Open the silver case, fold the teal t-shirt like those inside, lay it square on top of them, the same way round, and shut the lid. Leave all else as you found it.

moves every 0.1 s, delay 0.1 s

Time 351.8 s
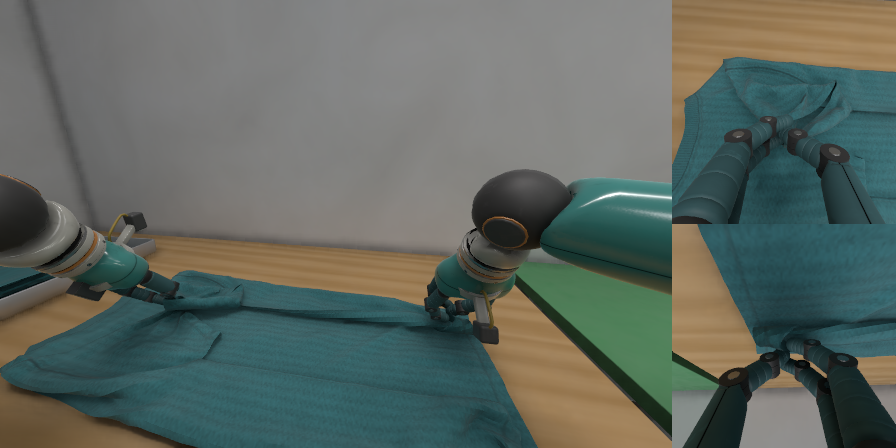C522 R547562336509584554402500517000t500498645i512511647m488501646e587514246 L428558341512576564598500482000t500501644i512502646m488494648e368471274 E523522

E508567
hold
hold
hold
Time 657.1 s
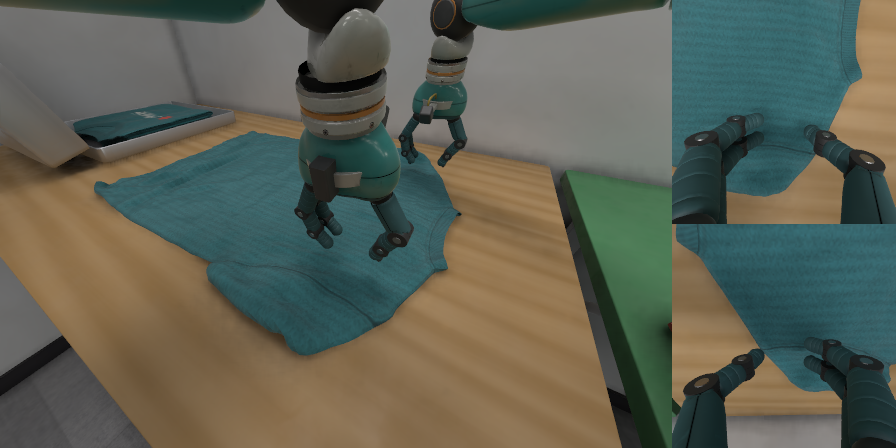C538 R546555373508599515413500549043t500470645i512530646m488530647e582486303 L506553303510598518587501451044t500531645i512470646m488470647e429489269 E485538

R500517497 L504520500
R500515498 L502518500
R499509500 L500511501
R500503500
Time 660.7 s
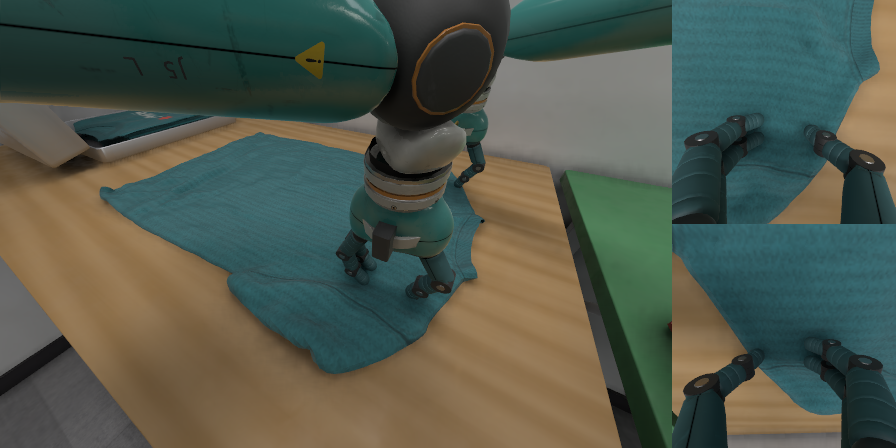C538 R556562366508599515413499549043t500470645i512529647m488530647e594489298 L518562297510598518587500451043t500531645i512470646m488471647e440495269 E485538

R509502495 L509501495
R509502495 L508501495
R509502495 L508501495
R509502495i500498500 L509502495m500502500
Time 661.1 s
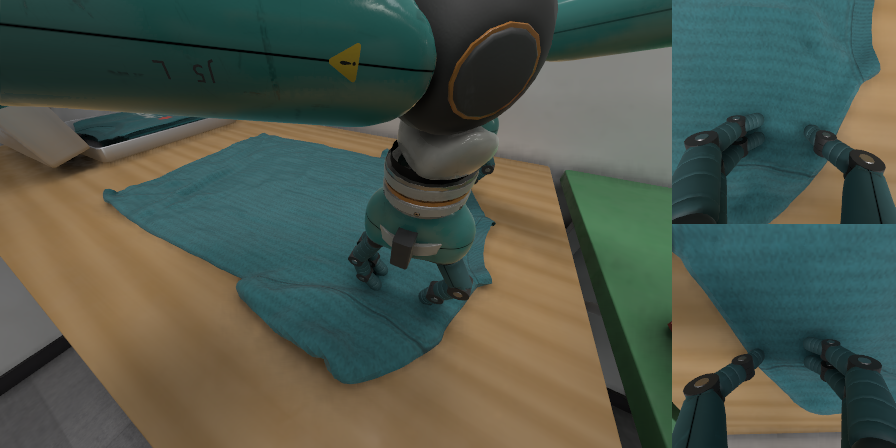C538 R559562364508599515413499549043t500470645i512529647m488530647e598488296 L521562295510598518587500451043t500531645i512470646m488471647e443495269 E485538

R510502495 L509501495
R510502495i500499500 L509501495
R508502496 L507501497m500501500
L504501498
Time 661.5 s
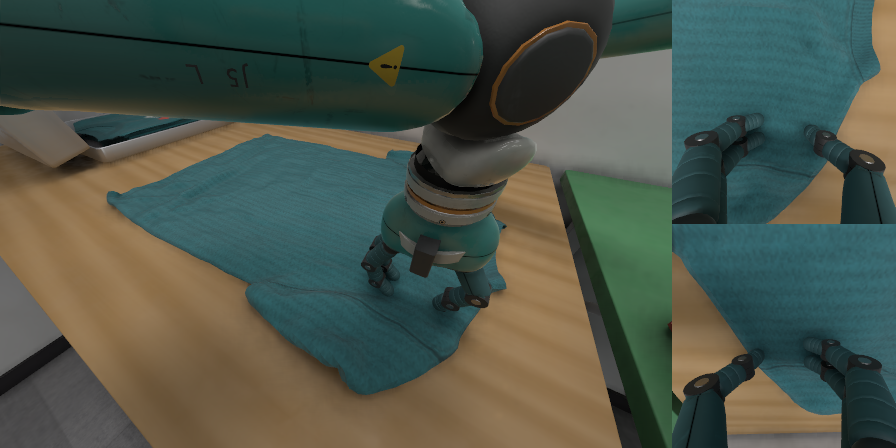C538 R563562363508599515413499549043t500470645i512529647m488530647e601488295 L524562294510598518587500451043t500531645i512470646m488471647e445496269 E485538

hold
R501502499i500499499
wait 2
R501492500 L500492501m500501500
R501483500500501499500 L499483501
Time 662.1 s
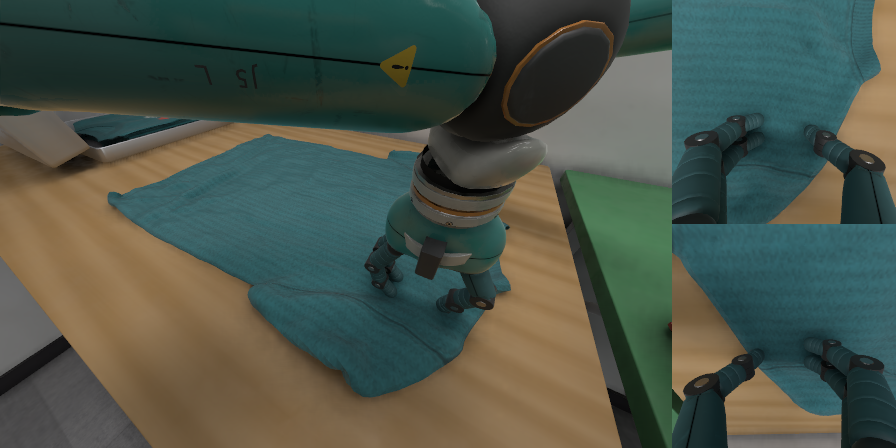C538 R563562362508599515413500549043t500470645i512530646m488530647e602487295 L524562293510598518587500451043t500531645i512470646m488471647e445495269 E485538

R500476500i500500501 L499476501501500499500m500499500
R501476498500500499500i500501501 L498475501
R501477497500497499500 L496476502
R502478495500495500500 L494478502
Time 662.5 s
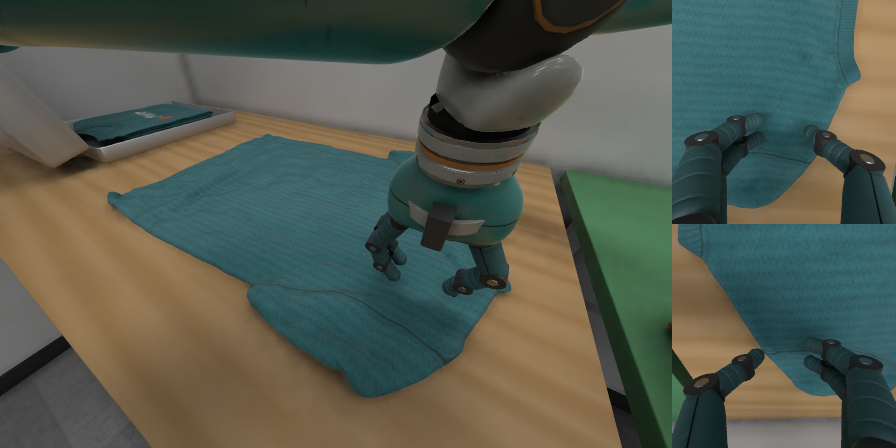C538 R564551362509598516412501548043t500470645i512530647m488530647e604483294 L523551294511598519587500451043t500531645i512470646m488470647e443489271 E485538

R503478491499494500500 L490478503
R504477487499494500500 L486477504
R504477482500494500500 L481477506
R505479477500494500500 L477478507
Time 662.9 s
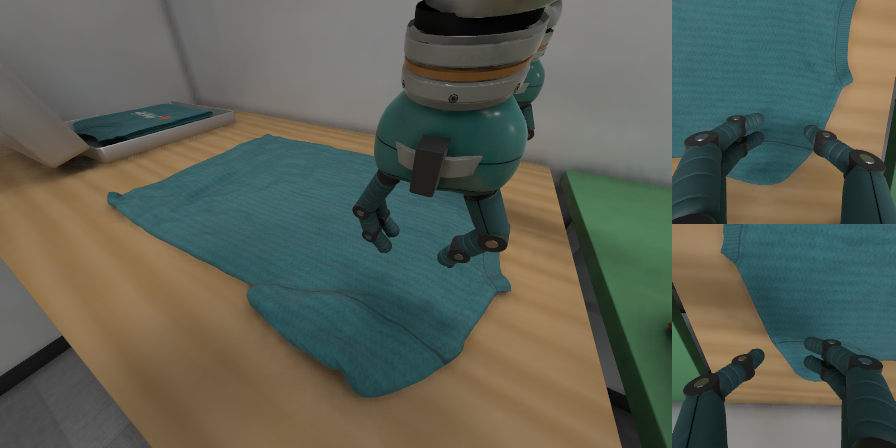C538 R565541356508598516408501540043t500470645i512530647m488530647e610477291 L517541296511598519587500451043t500531645i512470646m488470647e437484271 E485538

R506479473500493500500 L472479508
R506481469499493500500 L468481509
R507483466499493500500 L464483510
R507485463499493500500e523479477 L462485511
